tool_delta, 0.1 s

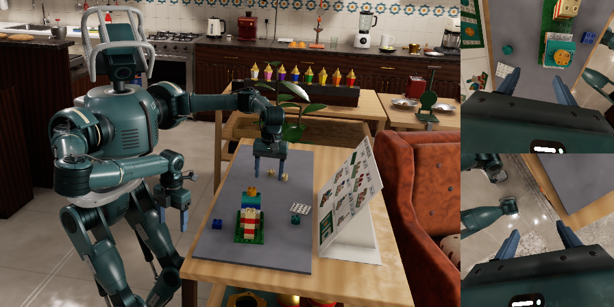R -154 724 1139, 1 100 0, 85 -1 -53, 75. L 150 630 1304, 0 100 0, -98 0 22, 66. Base. Camera 811, 1 39 92, 100 -3 0

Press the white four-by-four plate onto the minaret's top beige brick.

R500500500500500500500 L468461516500500508512 B500500500
